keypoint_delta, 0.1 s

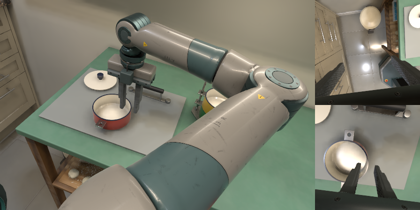R -26 495 510, 0 100 0, 95 0 -32, 36. L -527 254 709, 0 100 0, 95 0 -32, 128. Base. Camera 584, 9 68 73, 99 -13 0

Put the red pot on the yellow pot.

R501531501 L500500500500500500500500500 B500500500
